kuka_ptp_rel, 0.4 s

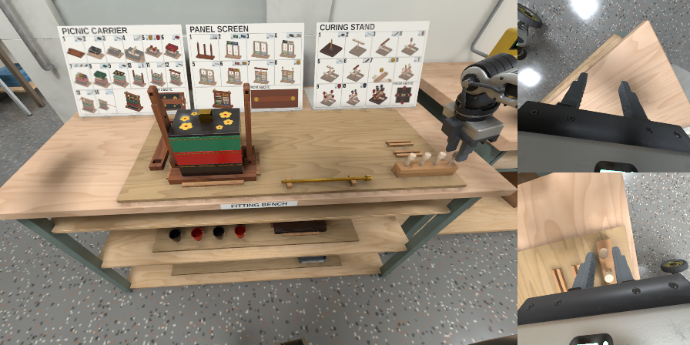R joints 87 69 -95 68 -108 84 -81, 450 -591 86, -4 -34 -94, -99 13 0, 28. L joints 87 56 -81 54 -95 94 -62, 518 490 133, 0 0 -100, 86 50 0, 52. Torso joints 377. Base. Head -10 46. Camera 119 -14 451, 68 -12 -72, -17 -98 0

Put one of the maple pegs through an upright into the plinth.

R: PTP_REL {A1 0.02, A2 -0.03, A3 0.01, A4 0.01, A5 -0.03, A6 0.10, A7 0.01}
R: GRIP(0.0)
